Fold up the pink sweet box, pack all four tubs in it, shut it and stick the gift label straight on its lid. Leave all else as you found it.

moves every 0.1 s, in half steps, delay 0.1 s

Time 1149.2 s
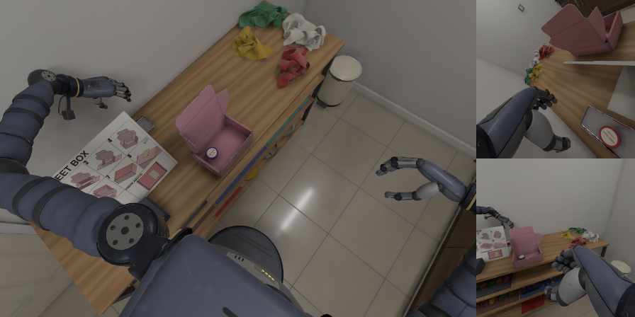C568 R589640285432573498479483596040t515519624i521574625m504575626r488575622l473577610e613661206 L379675373491597521408499461074t515498624i521409625m504408626r488408622l473407608e371611281

L475580474492502505500
L477582476492502505500
L477584476492502503500
L482584482494502503500
L484580486494500503500
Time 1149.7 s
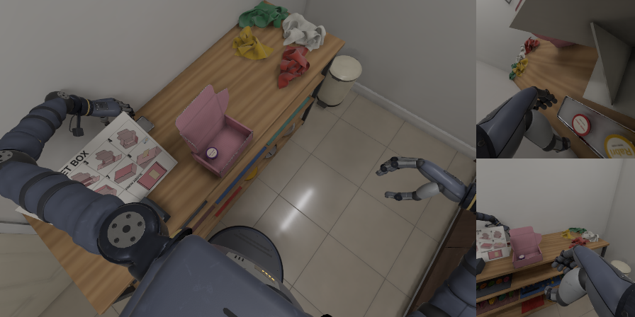C568 R589640285432573498479483596040t515519624i521574625m504575626r488575622l473577610e613661206 L373697366488598513407494464074t515498624i521409625m504408626r488408622l473407608e373612286

L491550491
L498518496500500502500
L500500498
hold
hold
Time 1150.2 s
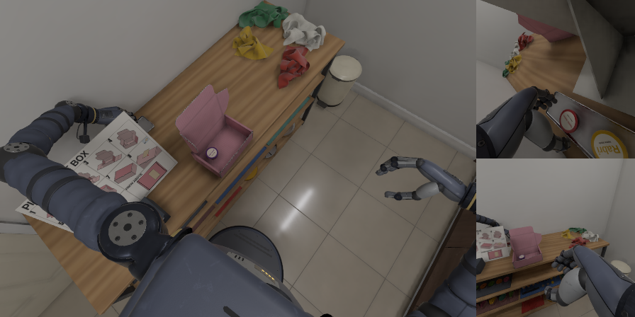C568 R589640285432573498478483596040t515519624i521574625m504575626r488575622l473577610e613661206 L371706365487598512407492464074t515498624i521409625m504408626r488408622l473407608e376614291

hold
L498526496
L495550490
L495554492
L498542498
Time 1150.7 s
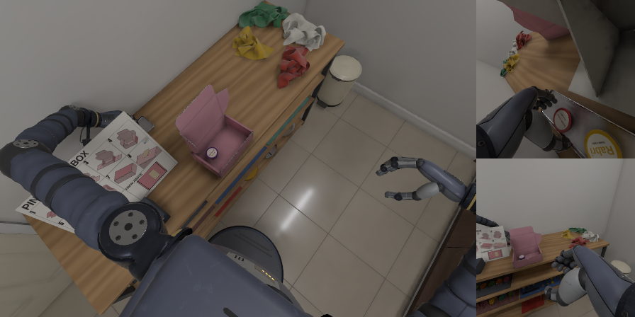C568 R589640285432573498479483596040t515519624i521574625m504575626r488575622l473577610e613661206 L371712364487598512407492464074t515498624i521409625m504408626r488408622l473407608e377615294

L500524500
hold
hold
hold
L500500500
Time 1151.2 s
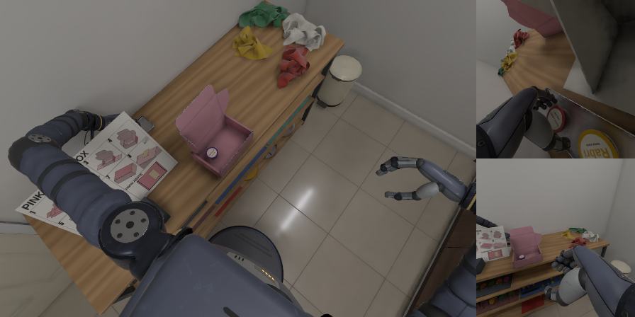C568 R589640285432573498478483596040t515519624i521574625m504575626r488575622l473577610e613661206 L371717364487598512407492464074t515498624i521409625m504408626r488408622l473407608e380617298

Lt500496500i500504500m500504500r500504500l500508502
Lt500488500i500512500m500512500r500511500l500516502
Lt500488500i500512500r500511500l500515501
Lt500489500i500512500m500512500r500512500
Lt500492500i500505500m500506500r500505500
Lt500497500i500504500m500506500r500505500
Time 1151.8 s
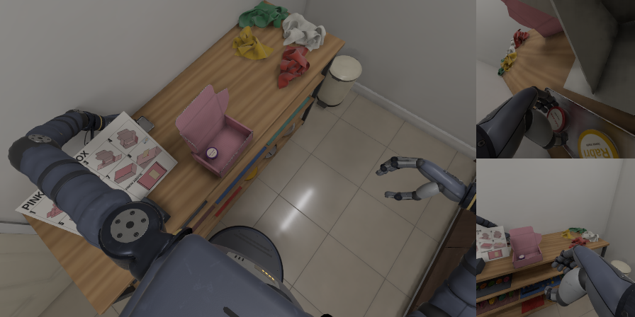C568 R589640285432573498478483596040t515519624i521574625m504575626r488575622l473577610e613661206 L371717364487598512407492464051t515486624i521421625m504420626r488420622l473423609e380617298

Li500501499m500501499r500505500l500502500
Lt500491499i500504499m501502499
L500502500t501486498i499506499m501503499
hold
L500494500t501485498i499509499m500506499r500503500l500503500
